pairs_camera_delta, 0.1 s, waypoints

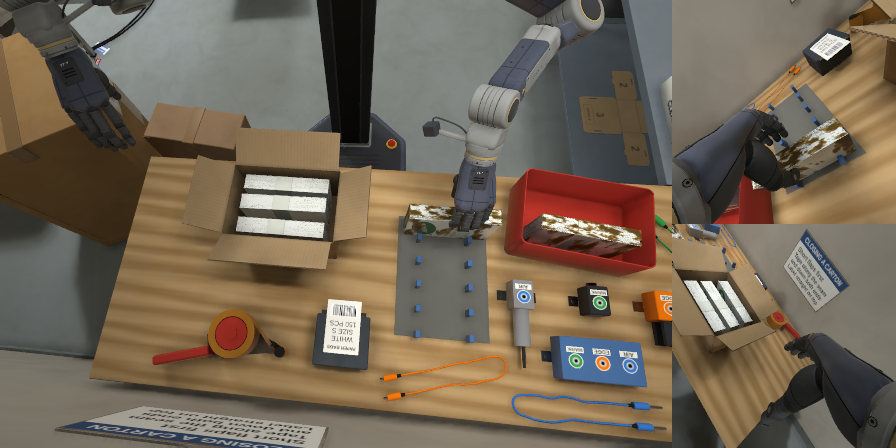R -422 -209 731, 5 32 95, 37 87 -32, 96, tips 15 -12 123, 21 106 124, 4 106 125, -13 107 122, -28 104 102. L 261 -34 815, 5 32 95, 10 -94 32, 53, tips 15 -13 124, 21 -80 126, 4 -81 125, -13 -81 122, -27 -83 110. Base. Camera 926, -5 -32 -94

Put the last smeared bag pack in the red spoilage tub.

R: position x=-1 y=+0 z=+0 rotation rx=-0.4 ry=-0.1 rz=+0.0 | L: position x=-1 y=+1 z=+2 rotation rx=+0.0 ry=+0.1 rz=-0.6 grip=+1 thumb thumb_x=+0 thumb_y=+1 thumb_z=+1 index index_x=+0 index_y=-1 index_z=+0 middle middle_x=+0 middle_y=+0 middle_z=+0 little little_x=+0 little_y=+1 little_z=+0 | base forward=+0 left=+0 turn_left=+0.0
